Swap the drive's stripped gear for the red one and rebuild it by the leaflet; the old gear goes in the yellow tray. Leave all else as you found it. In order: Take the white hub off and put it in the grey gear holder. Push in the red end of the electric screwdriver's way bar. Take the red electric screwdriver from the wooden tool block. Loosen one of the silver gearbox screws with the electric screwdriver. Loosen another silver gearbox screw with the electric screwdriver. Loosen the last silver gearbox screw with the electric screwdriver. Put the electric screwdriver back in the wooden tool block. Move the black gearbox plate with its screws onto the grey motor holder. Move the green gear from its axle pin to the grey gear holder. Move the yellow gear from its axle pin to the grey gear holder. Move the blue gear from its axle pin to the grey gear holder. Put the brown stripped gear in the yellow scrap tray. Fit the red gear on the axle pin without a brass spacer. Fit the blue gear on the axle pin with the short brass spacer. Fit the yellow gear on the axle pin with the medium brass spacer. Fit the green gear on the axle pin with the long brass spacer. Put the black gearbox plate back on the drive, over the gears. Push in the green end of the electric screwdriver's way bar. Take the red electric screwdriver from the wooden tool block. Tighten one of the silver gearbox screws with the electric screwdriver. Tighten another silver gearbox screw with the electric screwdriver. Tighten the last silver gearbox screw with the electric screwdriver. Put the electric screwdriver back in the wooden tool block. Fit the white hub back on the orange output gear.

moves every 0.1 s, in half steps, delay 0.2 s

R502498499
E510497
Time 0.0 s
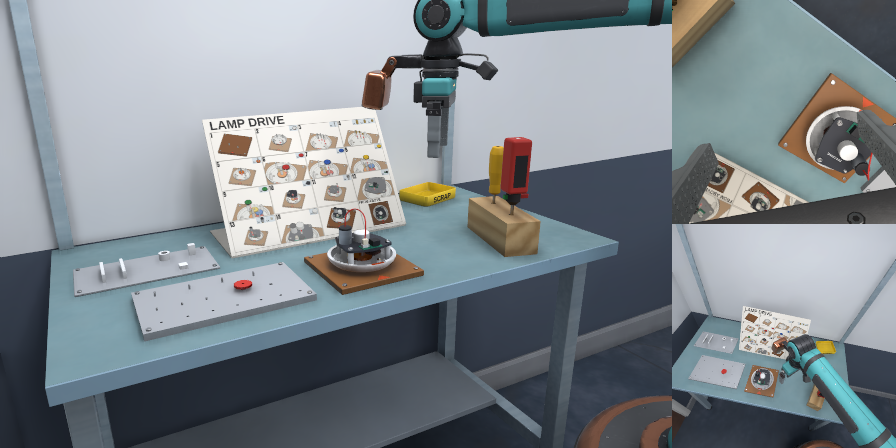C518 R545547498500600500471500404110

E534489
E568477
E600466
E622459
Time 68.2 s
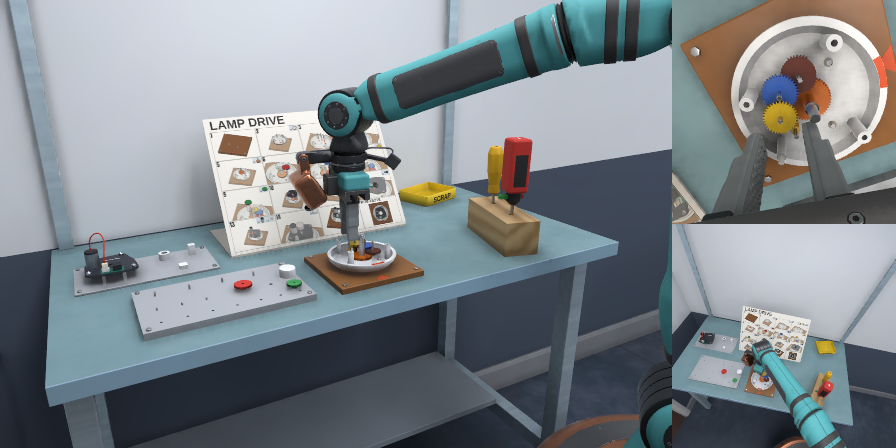C518 R503589493500600500528500404029

hold
hold
hold
R502498501500500500471
hold
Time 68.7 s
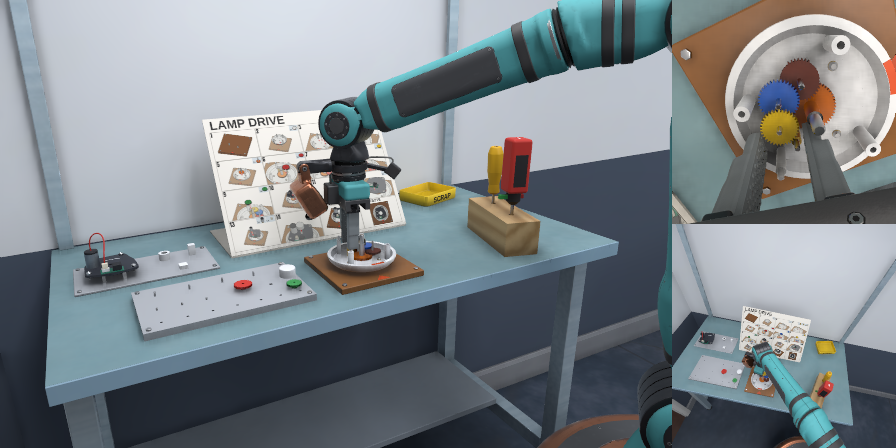C518 R504591493500600500528500404029

hold
R501498498
R501484498
R501458498
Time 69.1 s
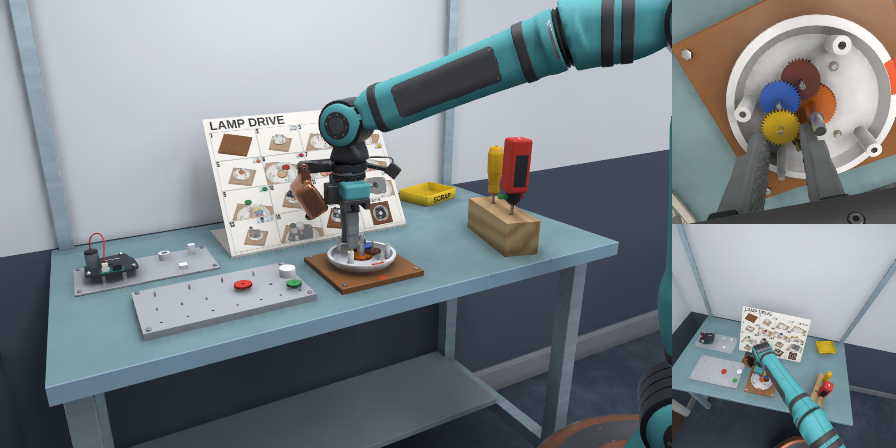C518 R504591493500600500528500404025

R501438498500502500500
R499434496500508500500
R492448485500520500500
R480464474500532500500
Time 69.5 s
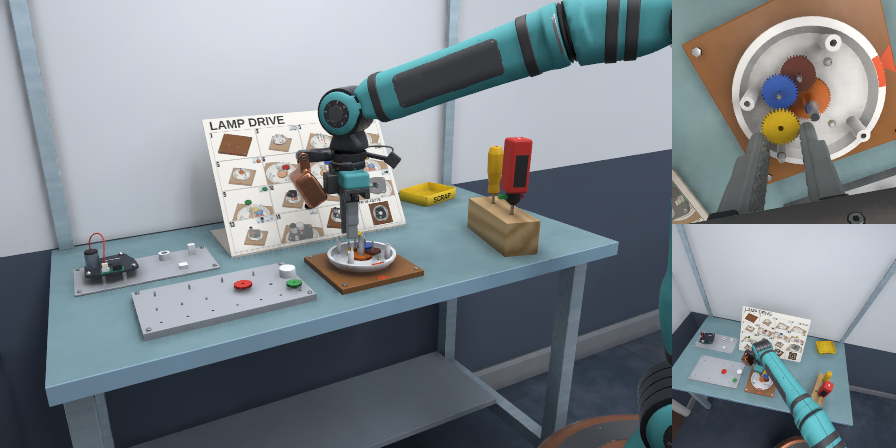C518 R504583493500600500527500404025

R466478454500540500500
R451490440500544500500
R438502421500546500500
R430512411500546502500
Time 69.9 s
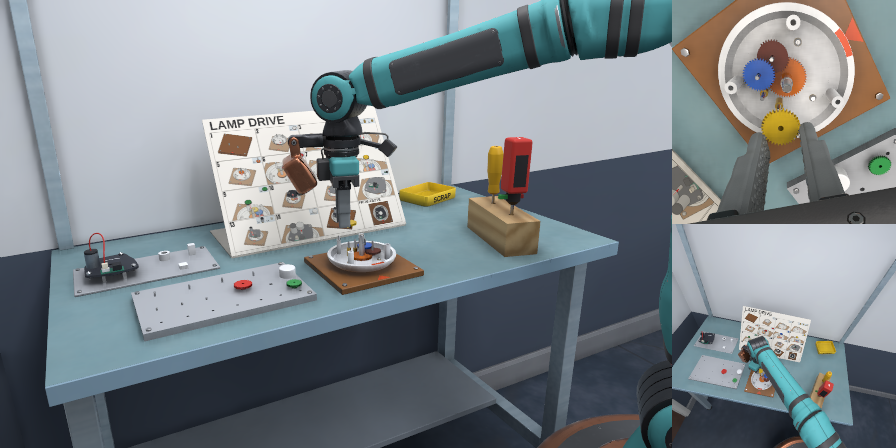C518 R498579487500600500507500400025

R424520402500546502500
R421524399500546502500
R420532400498546500500
R423536406498546500500
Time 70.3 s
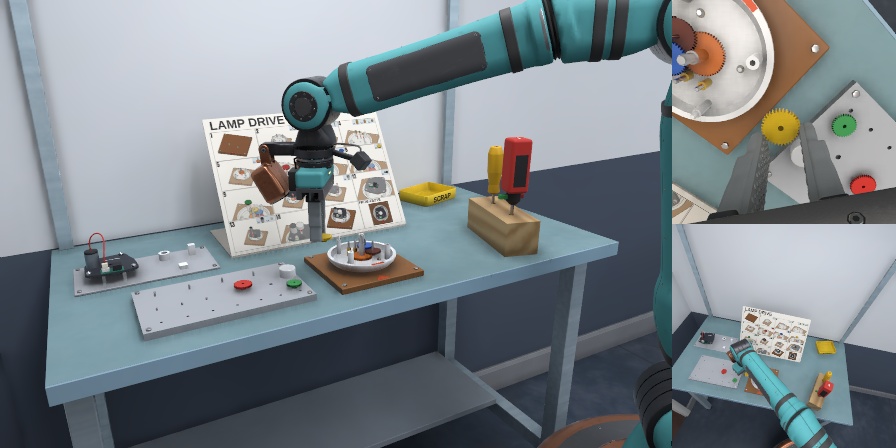C518 R486582472500600501480501402025

R433538417498546501500
R443536429501546502500
R459536446501542502500
R475536464499536503500
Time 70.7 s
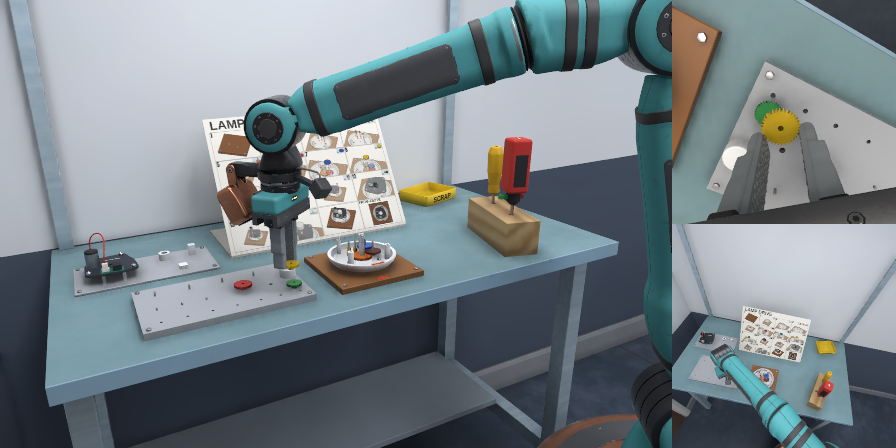C518 R474588457500600500454500411025

R486536480498526501500
R494534492498516501500
R499526498
R502514499
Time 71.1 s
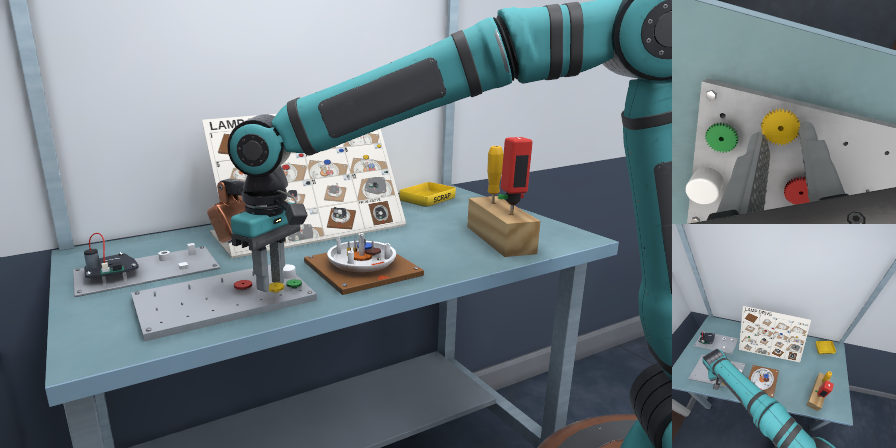C518 R470595452500600500439500420025

R503504500
hold
hold
hold
hold
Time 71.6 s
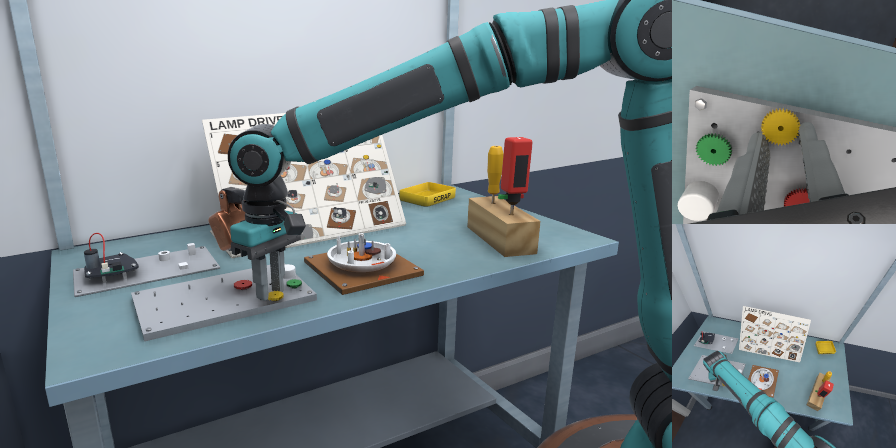C518 R470597452500600500439500421025

R502498499500500500510
R502498499500500500507
hold
hold
R502488503500502500500
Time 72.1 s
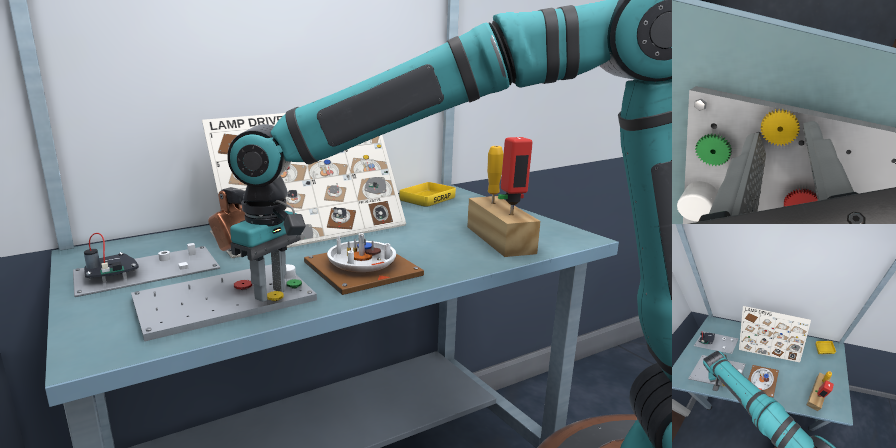C518 R470597452500600500439500421032

R504474505500506500500
R514460515500518500500
R527454527500530500500
R545452548500542500500
R566452569500546500500
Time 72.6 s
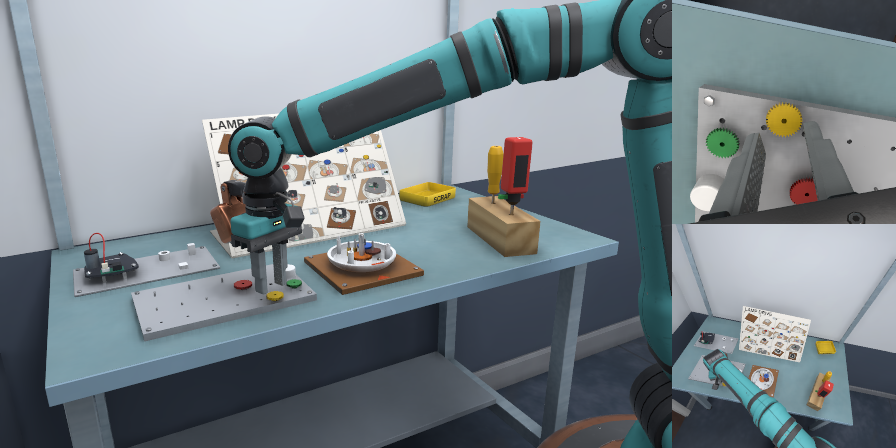C518 R472592454500600500432500426032

R583456587500548500500
R591456597500546500500
R596462603501544498500
R597466605501544498500
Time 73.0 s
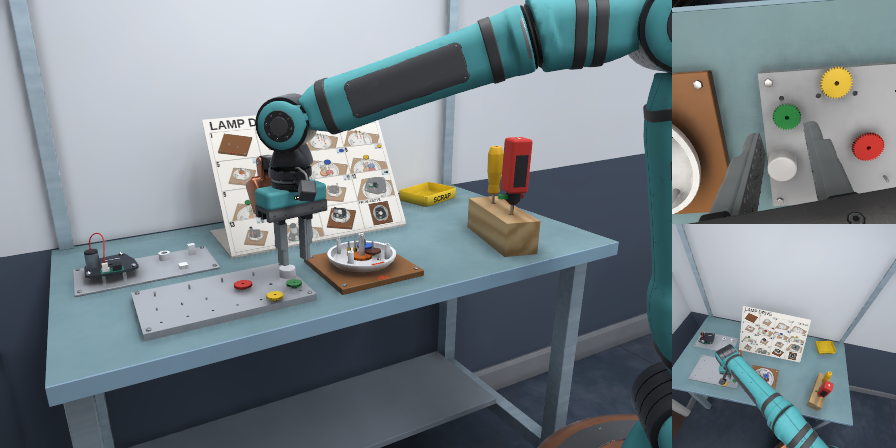C518 R483585467499600500415499447032

R597472606501544498500
R598478604501546498500
R590486596503548499500
R579496583502548499500
